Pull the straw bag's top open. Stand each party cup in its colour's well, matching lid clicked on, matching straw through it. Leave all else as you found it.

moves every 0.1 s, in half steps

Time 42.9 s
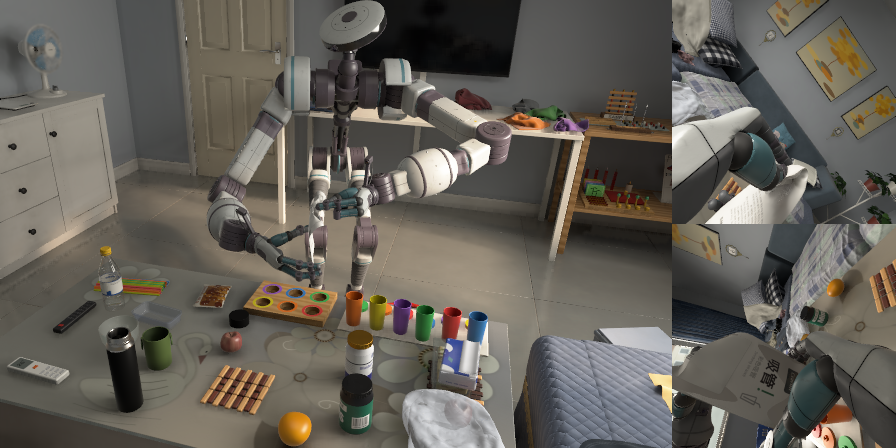C524 R488669587598488518521538410119t521480648i530636650m506637651e400678712 L495632576406505467466500594000t516451652i526437655m508444579e632610672

hold
hold
R500502500497502501500t500501500i500499500m500499500
R500502500497506501500
R501500498497510503500
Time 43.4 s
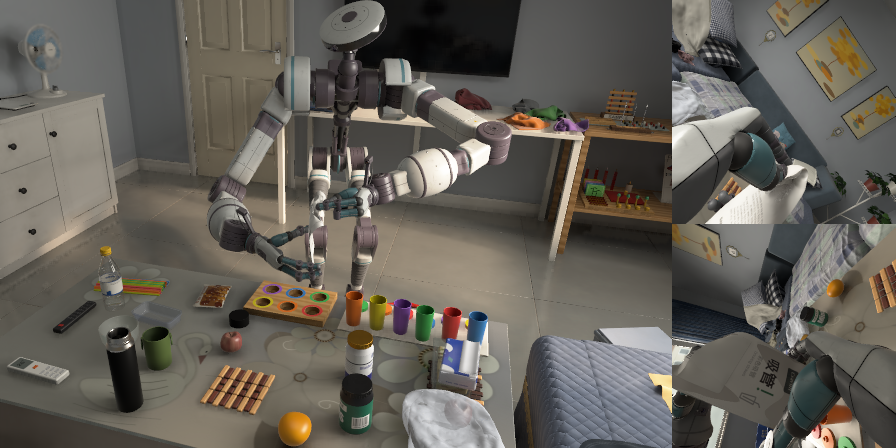C524 R488669587598489517520537409119t521481648i530635650m506637651e400678713 L495632576406505467467500594000t516451652i526437655m508444579e632610672

R501500496496512505500
R501500496494514504500
R503502499494514504500
R501502498496512505500
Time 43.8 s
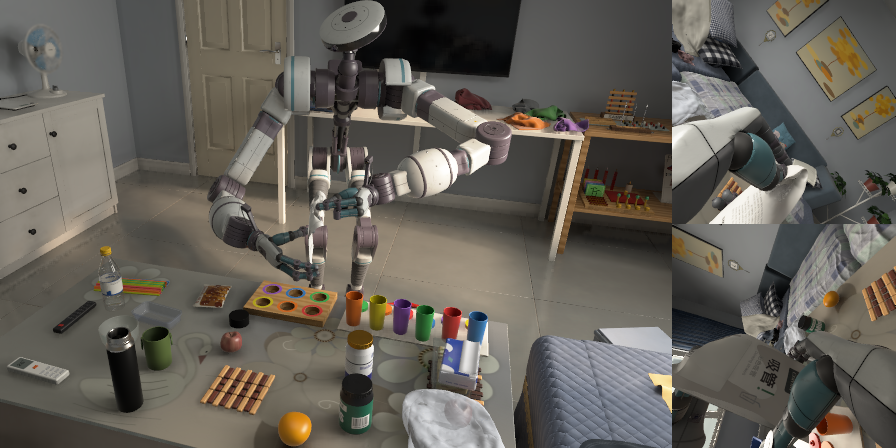C524 R488670586599493508510534406119t521481648i530635650m506636651e398679716 L495632576406505467467500594000t516451652i526437655m508444579e632610672

R501498498497508503500
hold
hold
hold
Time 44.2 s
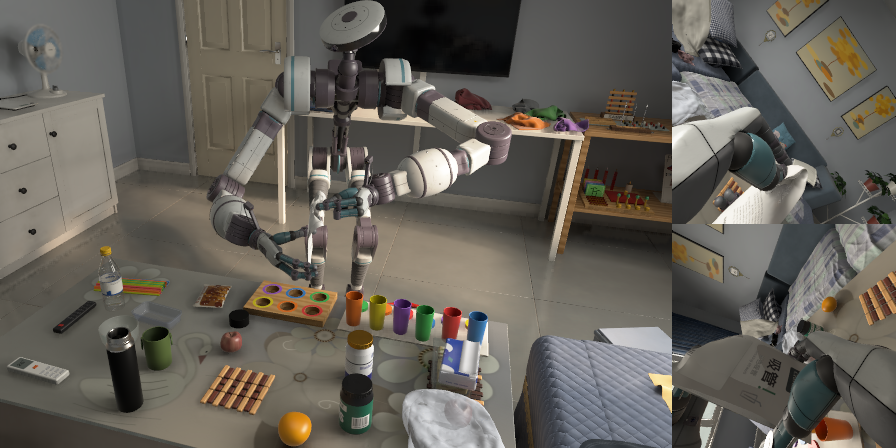C524 R488670585600494504506533406119t521481648i530635650m506636651e398679717 L495632576406505467467500594000t516451652i526437655m508444579e632610672

Rt500502502i500498502m500497502
Rt500503503i500497503m500495503
Rt500504503i500495503
Rt500506503i500494503m500495502
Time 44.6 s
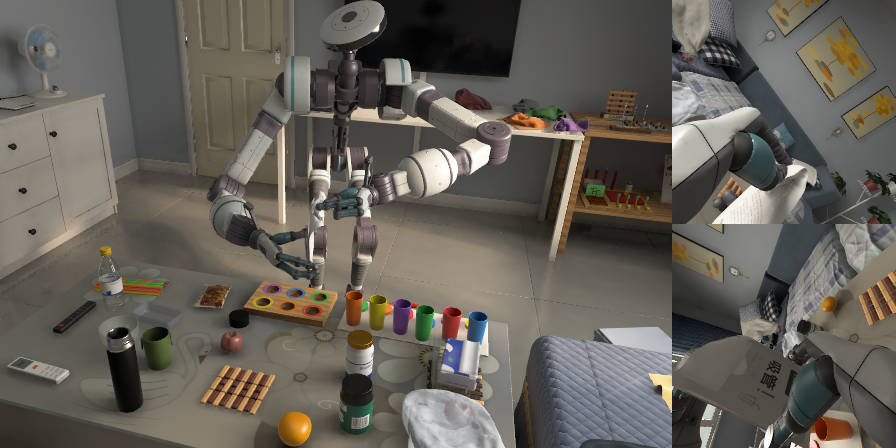C524 R488670585600494504506533406119t521483651i530632653m506632654e398679717 L495632576406505467467500594000t516451652i526437655m508444579e632610672

Rt500509503i500493503
Rt500516504i500489503m500495501
Rt500520505i500487504m500493501
Rt500511502i500492501
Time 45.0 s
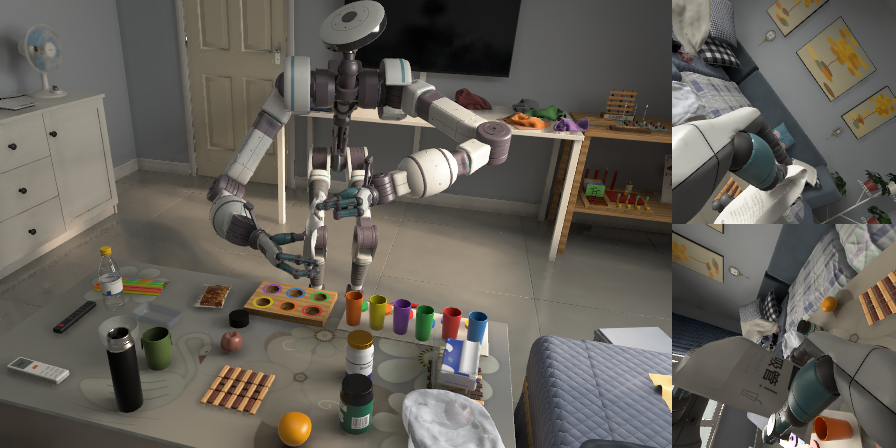C524 R488670585600494504506533406099t521502656i530617657m506625655e398679717 L495632576406505467467500594000t516451652i526437655m508444579e632610672

Rt500501500i500501499m500497500
Rt500495499
Rt500494499i500503499
Rt500495499i500502499
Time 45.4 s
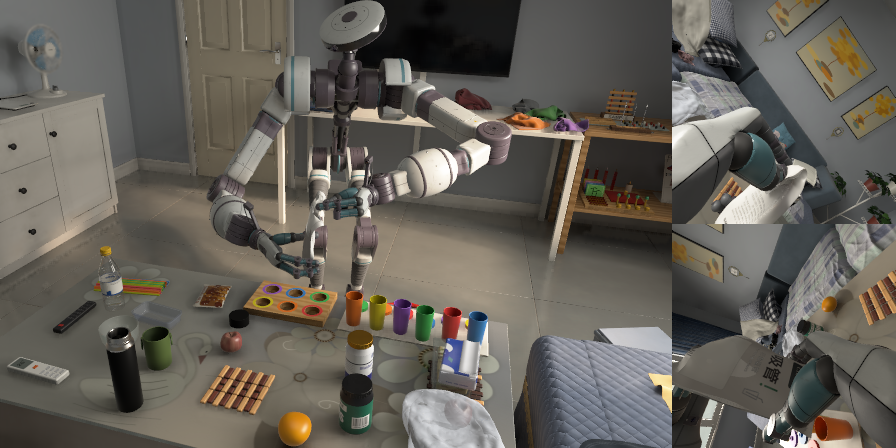C524 R488670585600494504506533406102t521498655i530619656m506623655e398679717 L495632576406505467467500594000t516451652i526437655m508444579e632610672

Rt500496499i500502499m500501499
Rt500497499i500502499
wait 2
Rm500499500
hold
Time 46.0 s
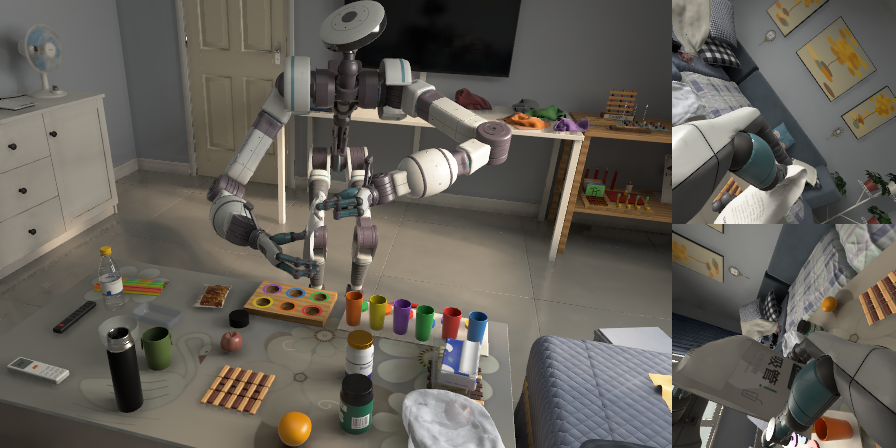C524 R488670585600494504506533406107t521495654i530621655m506624654e398679717 L495632576406505467467500594000t516451652i526437655m508444579e632610672

R496500500499500504500t500498499i500502500m500501500
R489500500499498508500t500495499i500505500m500503500
R482498497500496513500t500494499i500504500m500504500e471472487
R478496496501494515500i500504499
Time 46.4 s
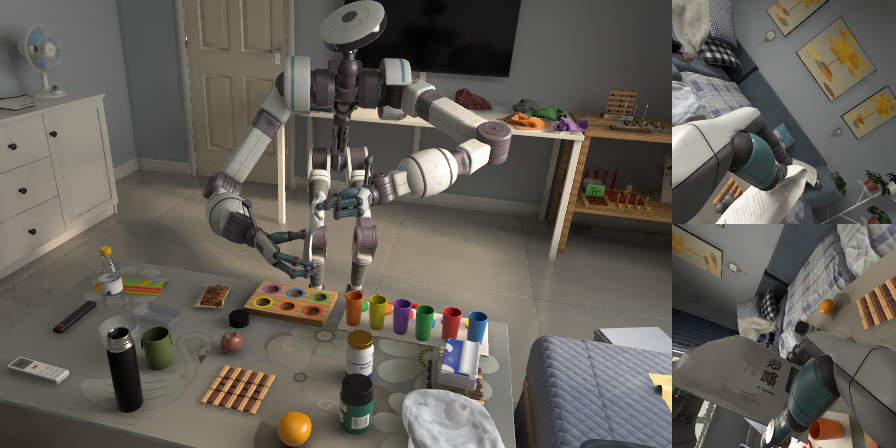C524 R486670585600501506506533406117t521489653i530626655m506627654e395676716 L495632576406505467467500594000t516451652i526437655m508444579e632610672

R474494497499494519500i500502500
R474496497499492521500
R472492496499492519500
R474492497499494519500
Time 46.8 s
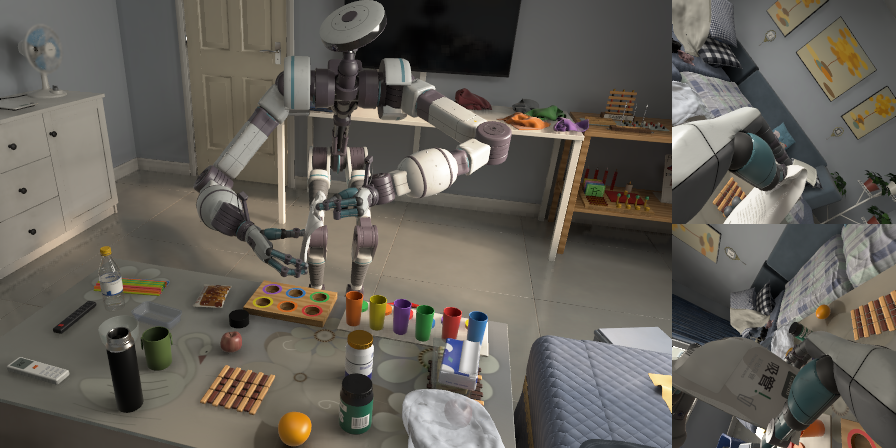C524 R480669585598515511506533406119t521488652i530628654m506627654e388669712 L495632576406505467466500594000t516451652i526437655m508444579e632610672

R474492495499494521500
R476490495499492521500
R474488495497492520500
R476490495499494519500
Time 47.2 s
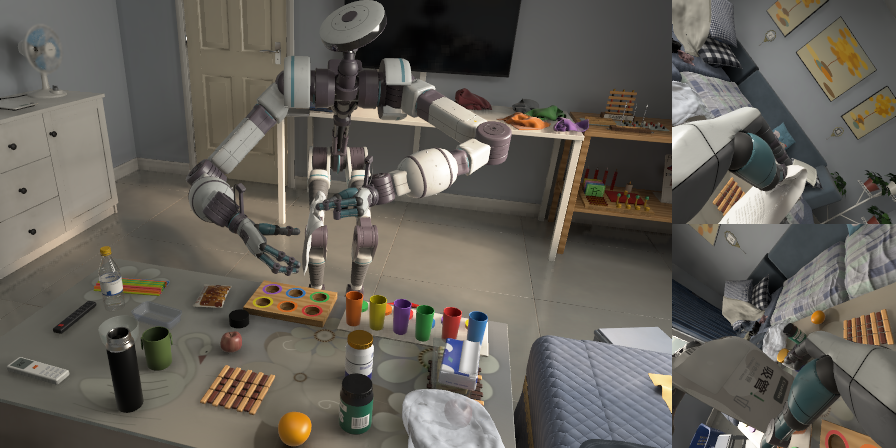C524 R474668584594529516506533406119t521488652i530628654m506627654e383662708 L495632576406505467466500594000t516451652i526437655m508444579e632610672

R477488493499494519500
R477486493499492519500
R477488493499492521500
R481488495498494516500
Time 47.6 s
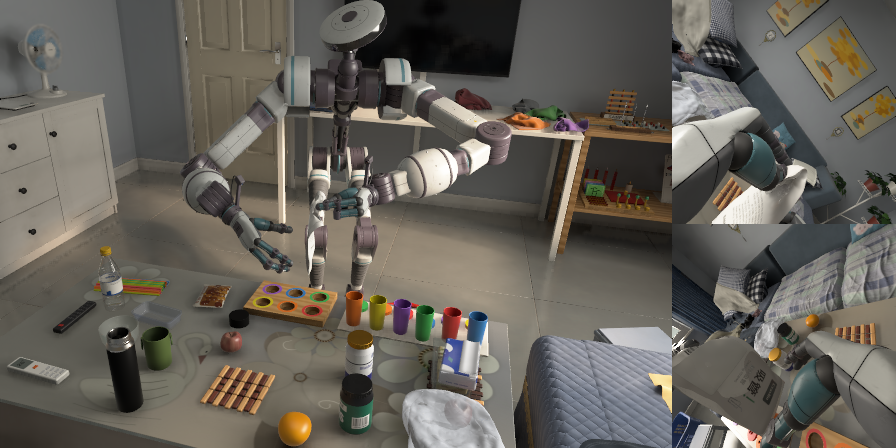C524 R469666583588542520506533406119t521488652i530628654m506627654e379655704 L495632576406505467466500594000t516451652i526437655m508444579e632610672

R486490497498496512500
R490496498499498508500
R496498499
hold
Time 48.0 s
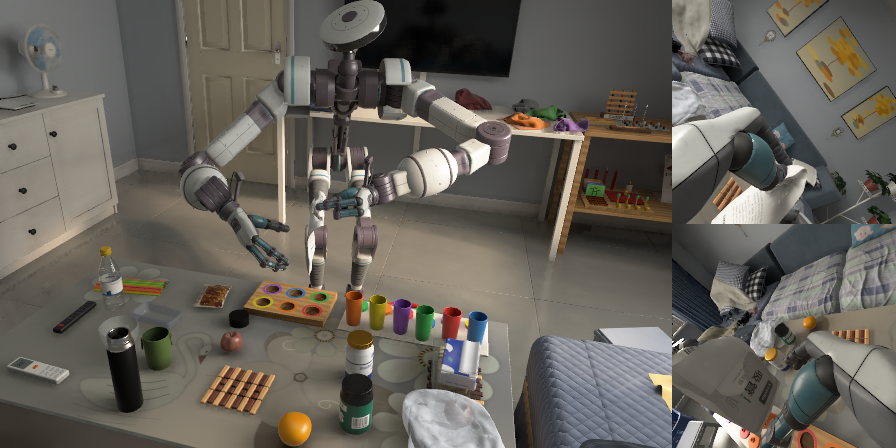C524 R467665582586546521506533406119t521488652i530628654m506627654e378652702 L495632576406505467467500594000t516451652i526437655m508444579e632610672

hold
R500500500
R500498500 L500496500
R500486500e509498499 L500484500e501512509
R500466500e519492501 L499468502e499518519
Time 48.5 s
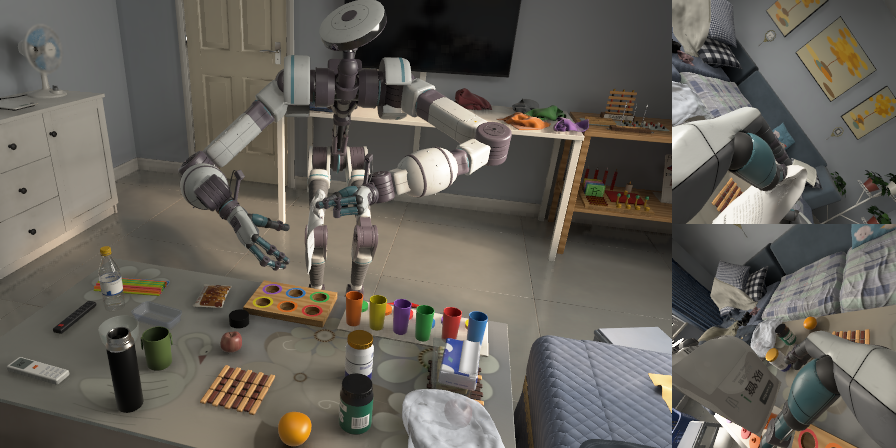C524 R467663582586546521506533406119t521488652i530628654m506627654e378652702 L495630575406505466466500594000t516451652i526437655m508444579e632610673

R500452500e523482500 L501452503e499506521
R500444500e523476500 L502444501e497492518
R500448500e522474500 L500448500e496484516
R500456500e517472500 L498456499e493480512
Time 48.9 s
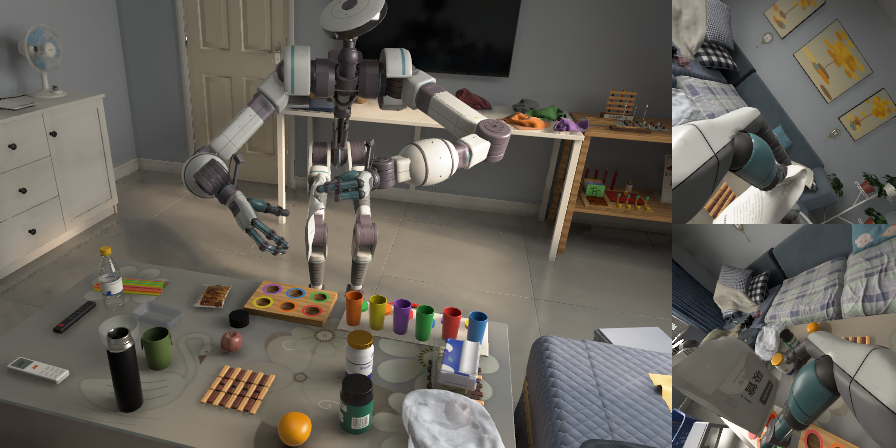C524 R467651582586546521506532406119t521488652i530628654m506627654e383647702 L495618576406505467467500594000t516451652i526437655m508444579e632609677

R502464501e516472502 L498464499e494480511
R500466500e518474503 L500466500e494482511
R500472500e520478503 L500472500e493486512
R500490500e518490504 Le494500511
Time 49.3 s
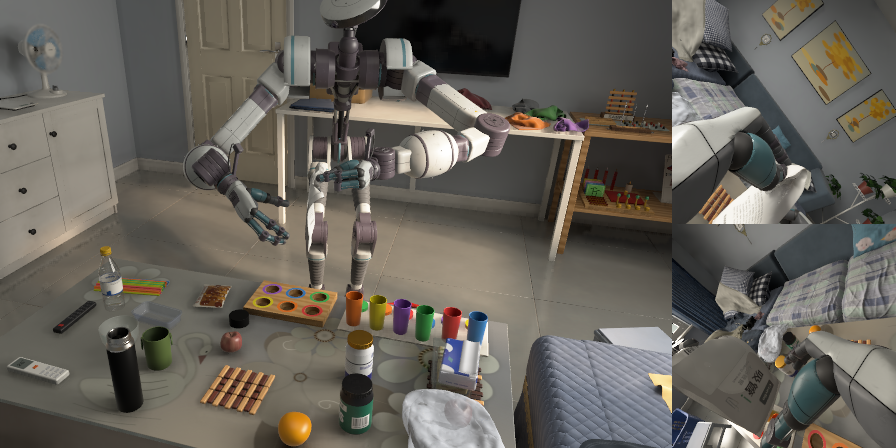C524 R467644582586546521506532406119t521488652i530628654m506627654e387642703 L495611576406505467467500594000t516451652i526437655m508444579e631605679

Re510502502 L500502500
hold
R500498500
hold
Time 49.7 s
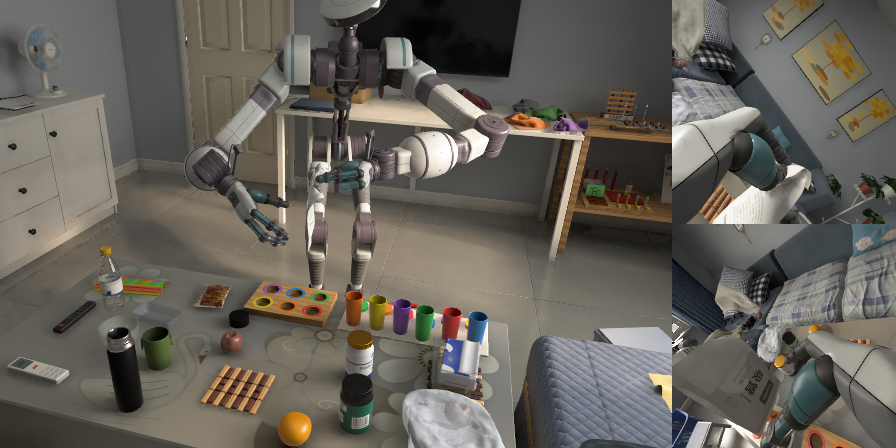C524 R467645582586546521506533406119t521488652i530628654m506627654e388642703 L495612575406505467467500594000t516451652i526437655m508444579e631606680

hold
R499498502496500499500t500503501i500498501m500498501 L499496502
R499500502493502497500t500506501i500494501m500495501 L499492504t508473489i505529486
R498502506486504493500t500509500i500491500m500491500 L497486507t507477491i504524489
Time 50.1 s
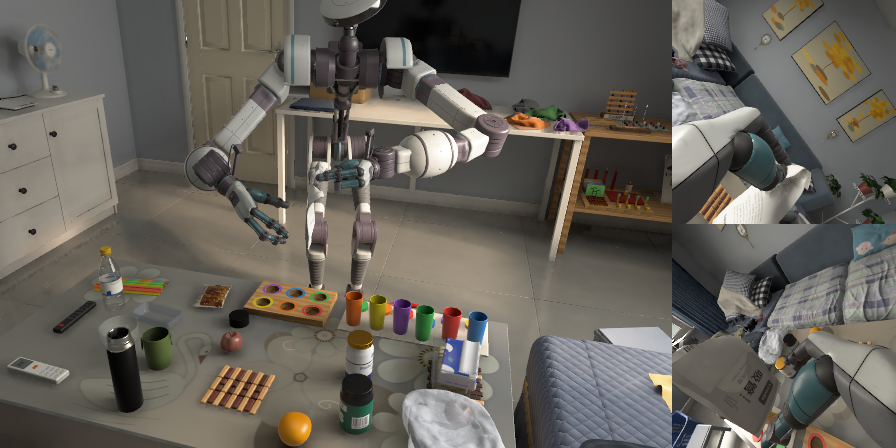C524 R467645583587546519505529404110t521493654i530622656m506624655e388643705 L494611576406505466466500594000t516451652i526437655m508444579e631605680

R497502509479508488500t500511500i500491500m500490500 L496480511t507480493i503521491
R496502511473508486500t500510499m500489499 L493474514t507482494i503519492
R493502512470510484500t500510500i500495499m500489500 L492468516t507484495i503518493
R493502512468510482500t500510500i500493500m500489500 L492468516t506485495i501516493
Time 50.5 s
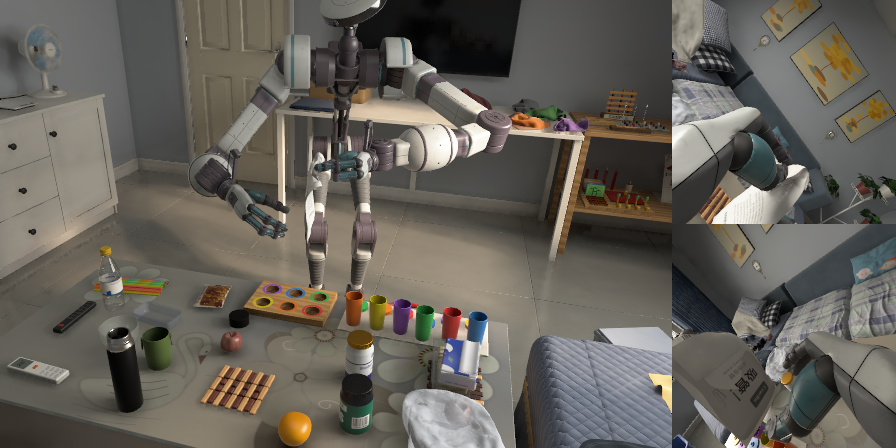C524 R466645584592539504501508400086t521506653i530614655m506610654e389651715 L493605579406505466466500594000t519451653i531438655m508444579e632602679

R495504513468510482500t500511500i500490499m500489500 L492470516t505486496i499515494e505466491
R496504511468510482500t500511500i500489500m500489500 L493470514t504486496i497514495e505450487
R496506511468510482500t500510500i500490500m500489500 L492470516t505487496e505442487
R496506511468510482500t500509500i500490500m500495500 L494470517e505438487
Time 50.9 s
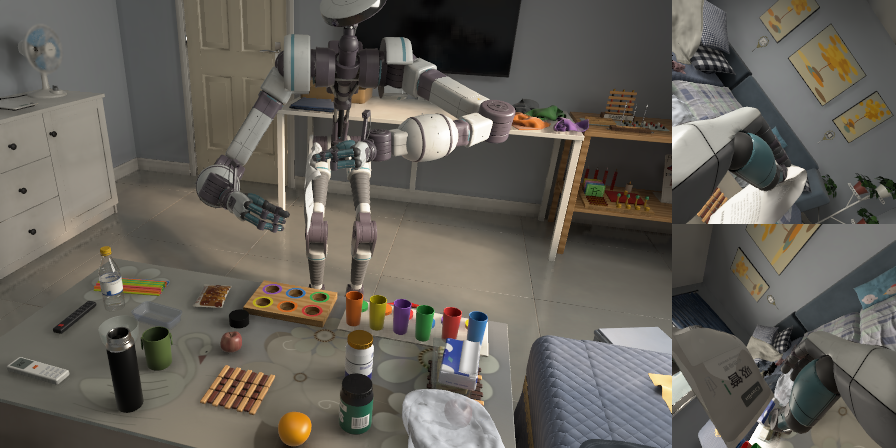C524 R465645586596526490494485401060t521518653i530601655m506597654e398662726 L491599583406505466466500594000t516452653i525437655m508444579e633593677

R496506511468510482500t500502500i500495500m500495500 L494470517t507486496e503432486
R498506512470510482500t500502500i500495500 L492470516e501428485
R496506511470510482500t500499500i500499500m500499500 L493470514e499426487
R496508511468510482500t500504500i500496500m500499500 L493474514e496428488
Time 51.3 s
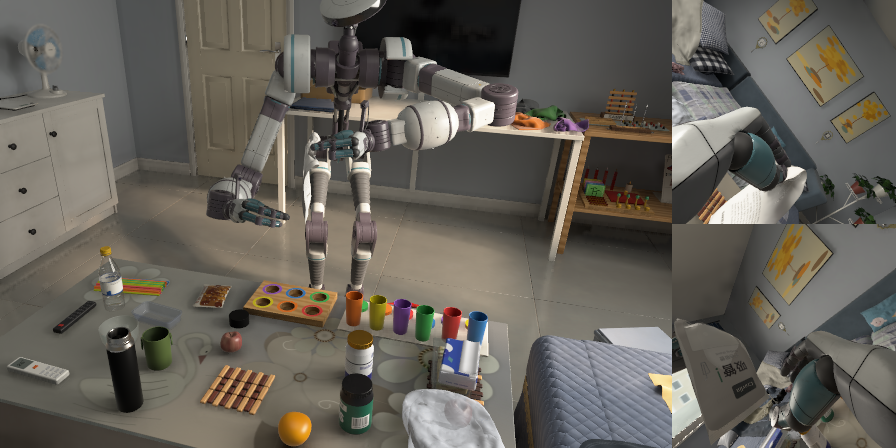C524 R464646588597511478483465408053t521521653i530596655m506594654e414673734 L490593586406505466466500594000t516452653i525437654m508444579e633578674

R498508510468510484500t500501500 L493476512i502513495e493432489
R501508509468510484500t500502500i500498500m500499500e594528505 L497484507e494452493
R499506508468508482500e577518501 L498490506t507486496e497470497
R498506510468508482500e565512497 Le499484497
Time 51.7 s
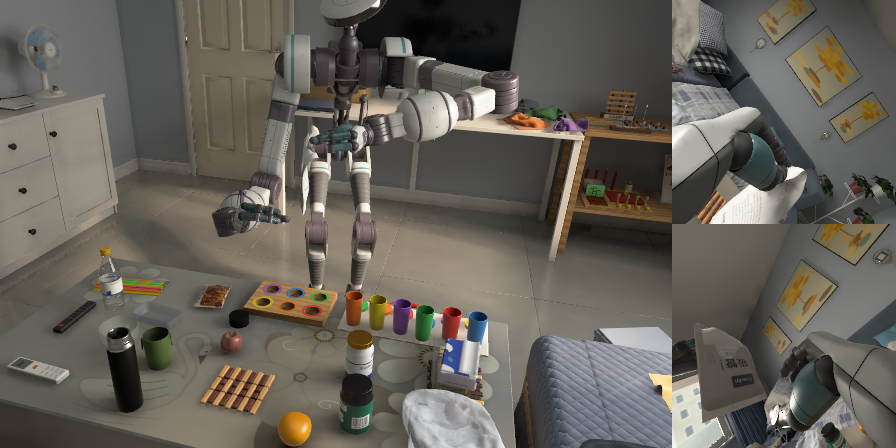C524 R464646590595493471472447420050t521523653i529593655m506593654e434679736 L489590588406505466466500594000t516452653i525438654m508444579e632568673

R501506509468510482500e563510491
R505506510468510484500
R509506510468508484500
R517504511468508484500
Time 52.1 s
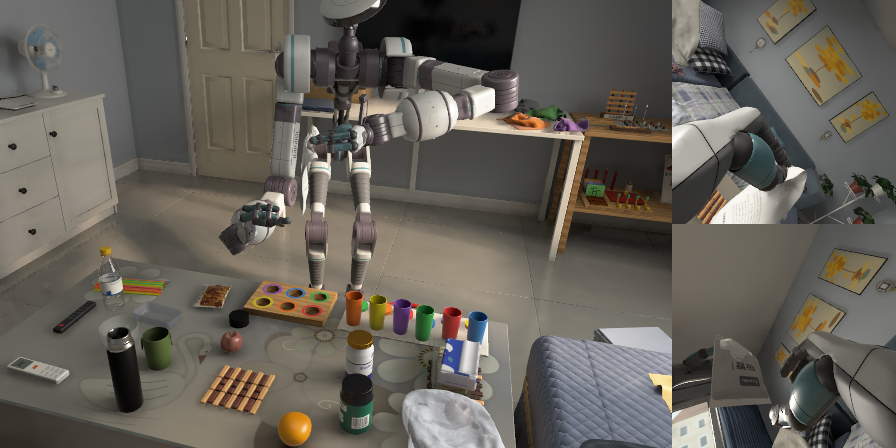C524 R464647592591474467459434437050t521523653i529593655m506593654e449681733 L489590588406505466466500594000t516452653i525438654m508444579e632567673

R524504511468508482500
R527504512468508482500e558492470 L500498500
R527504512468508484500e534490472
R526504512468508484500e523488468
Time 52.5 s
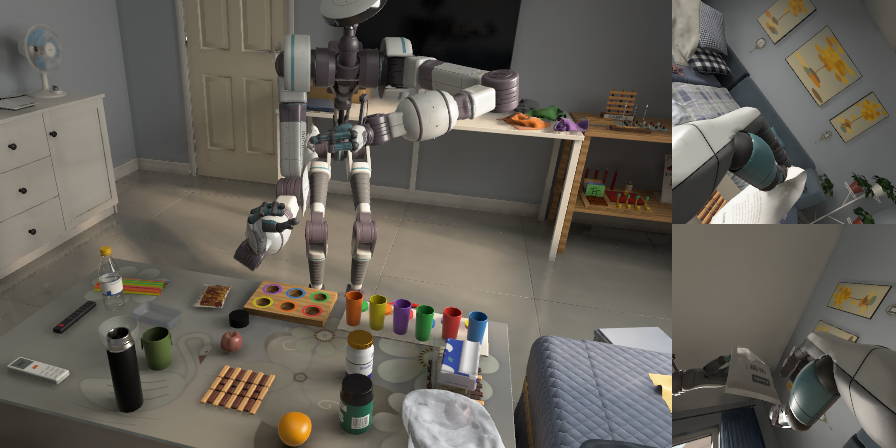C524 R469647595584456468446428457050t521523653i529593655m506593654e462680728 L489589588406505467466500594000t516452653i525438654m508444579e632567673

R527502512468508484500e518486464
R527504512468508484500e513486460
R528504510468508484500e509482454
R528504510467508486500e506480449
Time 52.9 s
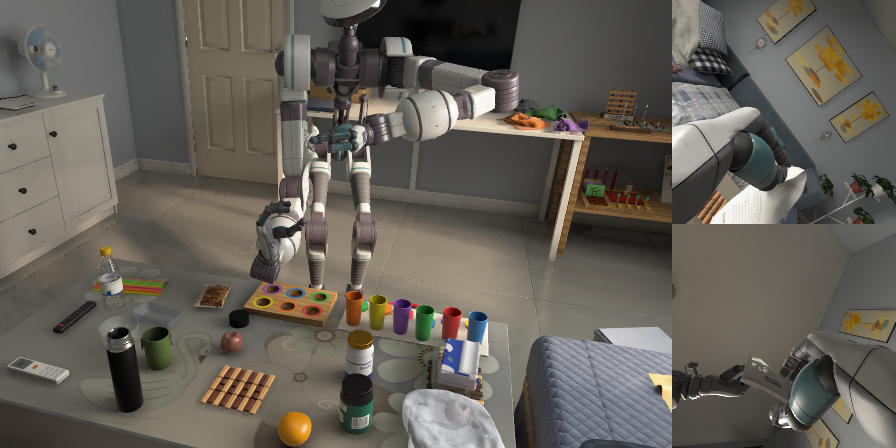C524 R474648598575439475434428479050t521523653i529593655m506593654e466677720 L489589588406505466466500594000t516452653i525438654m508444579e632567673

R526502510467508486500e503478446
R524502509471506487500e502478448
R521500508474504488500 L500500500
R517498506481502493500
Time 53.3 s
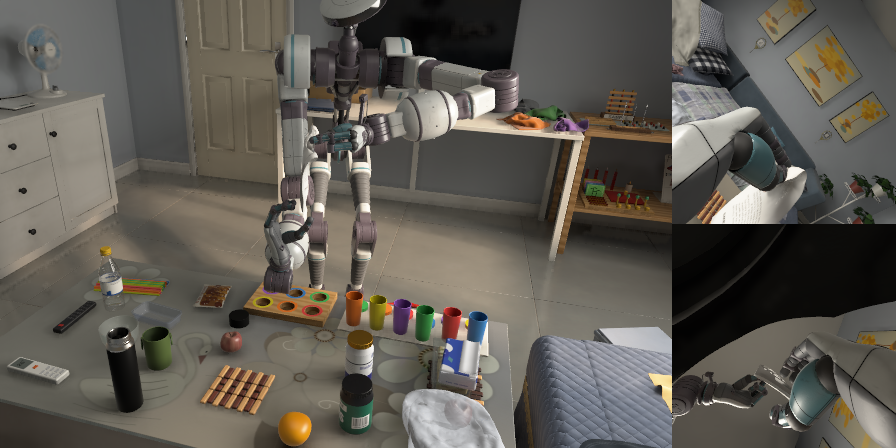C524 R478648600567428484426432497050t521523653i529593655m506593654e468672710 L489589588406505466466500594000t516452653i525438654m508444579e632567673

R511500504487500495500
hold
hold
hold
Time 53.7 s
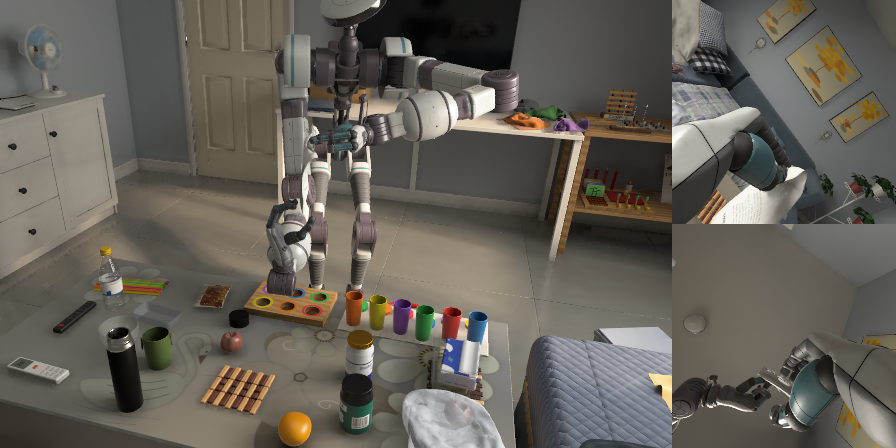C524 R479648601566426487425433500050t521523653i529593655m506593654e469670707 L489589588406505467467500594000t516452653i525438654m508444579e632567673

hold
R502492494
R504486489
R508478484
R509474482
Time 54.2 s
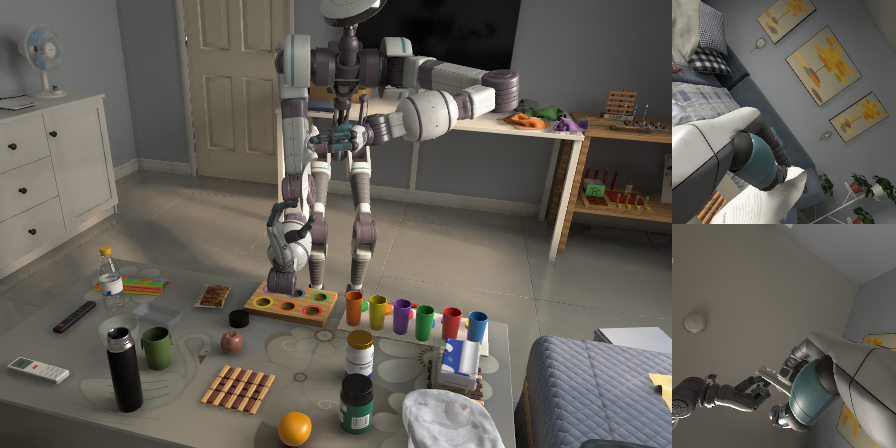C524 R480645599566426487426433500050t521523653i529593655m506593654e470669705 L489589588406505467466500594000t516452653i525438654m508444579e632567673

R506470483
R502470488
R499474491
R500482496
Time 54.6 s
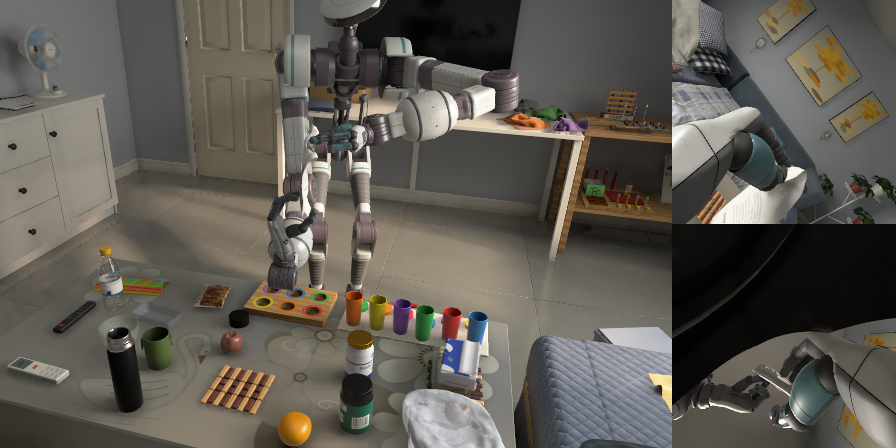C524 R480639596566426487426433500050t521523653i529593655m506593654e471669704 L489589588406505467467500594000t516452653i525438654m508444579e632567673

R501492498
R500498500
hold
Rt500501500i500498500m500498500
Rt500504500i500495500m500495500
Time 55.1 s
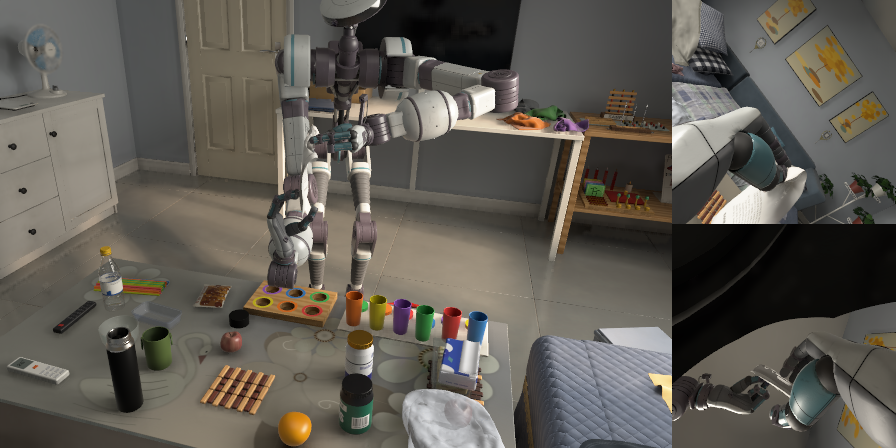C524 R480638596566426487426433500048t521523653i529592655m506592654e471669704 L489589588406505467467500594000t516452653i525438654m508444579e632567673

hold
Rt500504500i500495500m500495500
Rt500504500i500495500m500495500
Rt500504500i500495500m500495500
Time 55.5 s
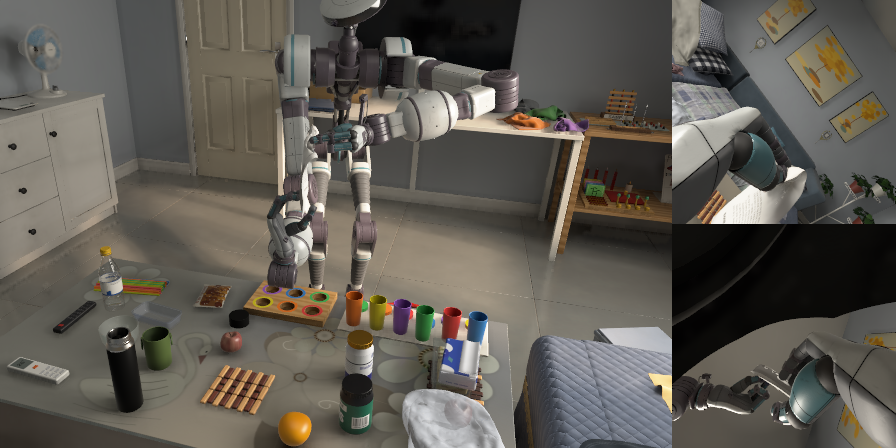C524 R480638596566426487426433500037t521528653i529586655m506585654e471669704 L489589588406505467467500594000t516452653i525438654m508444579e632567673

Rt500504500i500495500m500495500
Rt500504500i500495500m500495500
Rt500504500i500495500m500495500
Rt500505500i500495500m500495500
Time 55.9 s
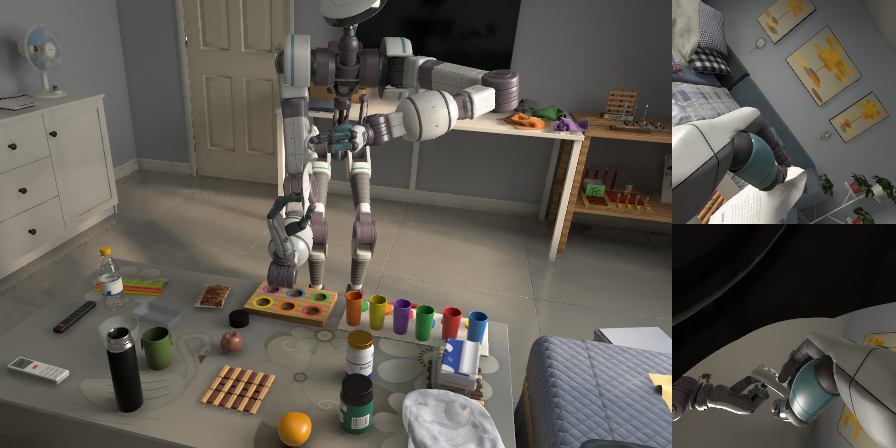C524 R480638596566426487426433500026t522533653i529580655m506579654e471669704 L489589588406505467467500594000t516452653i525438654m508444579e632567673

Rt500505500i500495500m500495500
Rt500505500i500494500m500495500
Rt500505500i500494500m500495500
Rt500505500i500494500m500495500
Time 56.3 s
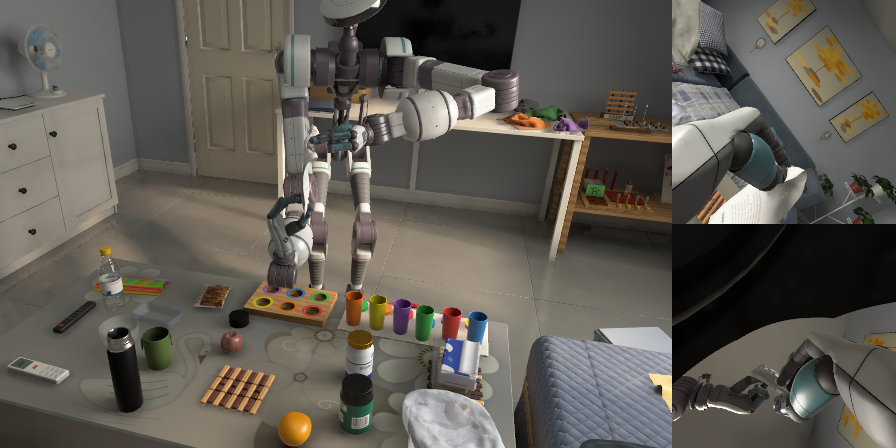C524 R480638596566426487426433500014t522539653i529573655m506573655e471669704 L489589588406505467467500594000t516452653i525438654m508444579e632567673

Rt500505500i500494500m500495500
Rt500505500i500494500m500495500
Rt499505500i500494500m500495500
Rt499505500i500493500m500495500
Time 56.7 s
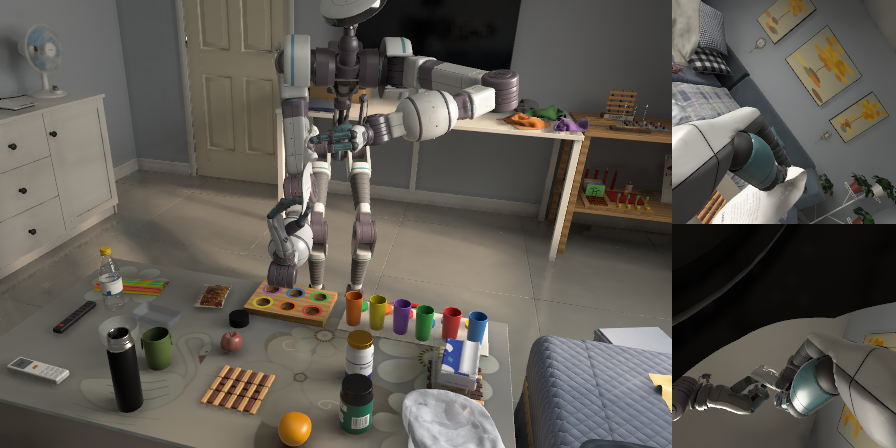C524 R480638596566426487426433500001t521544653i529566655m506567655e471669704 L489589588406505467467500594000t516452653i525438654m508444579e632567673

Rt500505500i500494499m500495500
Rt500506500m500495500
Rt500506500m500495500
Rt501506498i500496498m500499499
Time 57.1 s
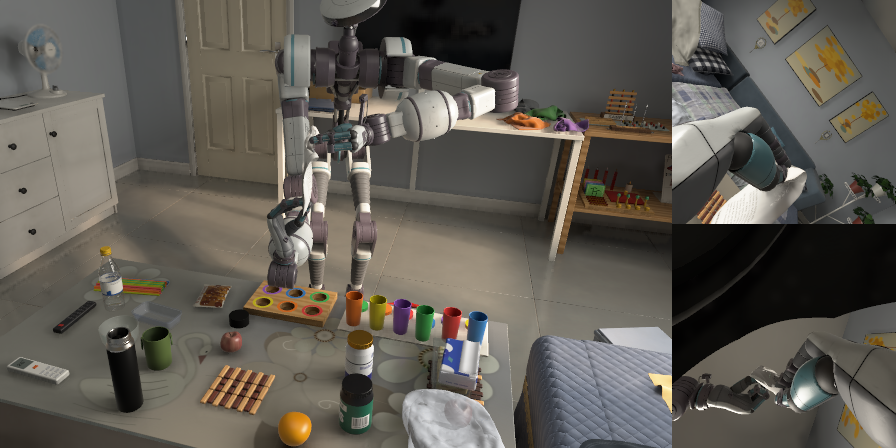C524 R480638596566426487426433500000t521546655i529563655m506562655e471669704 L489589588406505467466500594000t516452653i525438654m508444579e632567673

Rt502513496i500492497m500497498
Rt502519494i500489496m500495497
Rt502520494i499489496
hold
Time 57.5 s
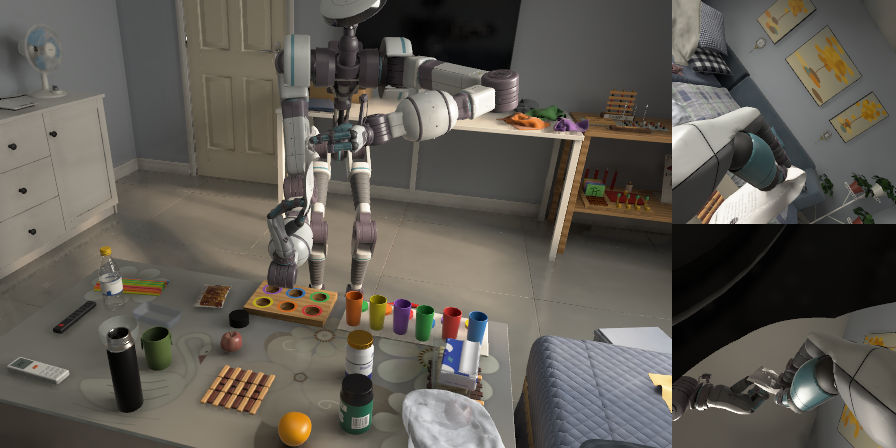C524 R480638596566426487426433500000t520546654i529562655m506560653e471669704 L489589588406505467466500594000t516452653i525438654m508444579e632567673

Ri499489496
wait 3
R498500499 L503500499
R496500499499500502500 L506502500
R494500498 L511504500
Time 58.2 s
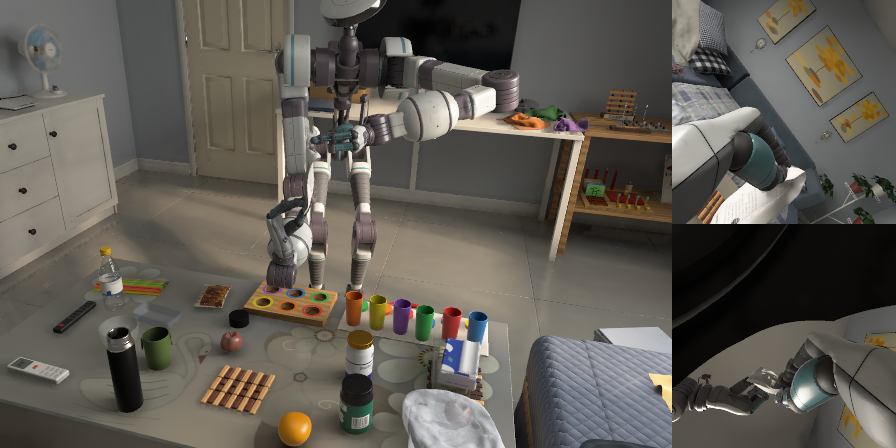C524 R480638596567427487426433500000t521546654i530562655m506559653e471669704 L490590588406505466466500594000t516452653i525438654m508444579e633567673

R493502497500500504500 L515506499
R492502499500500504500e480502501 L520506499
R490502498500500504500e478504500 L523508500
R490500498500500504500e481502499 L530512500
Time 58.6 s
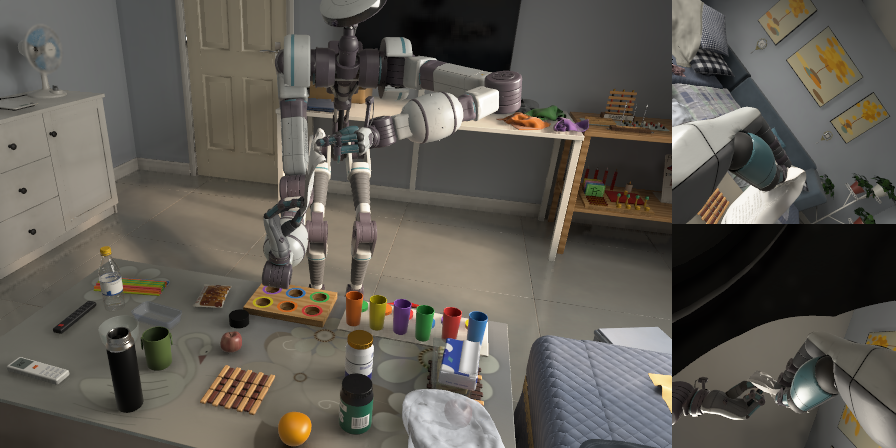C524 R478638595569429487428430500000t521546654i530562655m506559653e467669704 L494591588406505467466500594000t516452653i525438654m508444579e636568675

R491500497500500504500 L535518498
R491500497500500504500 L539522498
R491502497500498504500 L541528498
R490502498501498509500 L540532500
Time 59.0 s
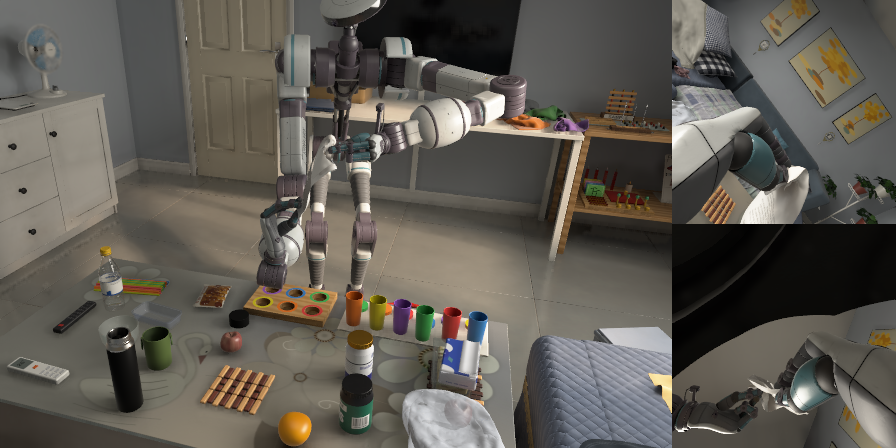C524 R476638595572431487431428499000t521546654i530562655m506559653e464669703 L503596587406505466466500594000t516452653i525438654m508444579e641572680

R490500498503498514500 L540534500
R488500498502498522500 L540538500
R486496497502496529500 L539540499
R484496496503496531500 L534544500e518528522
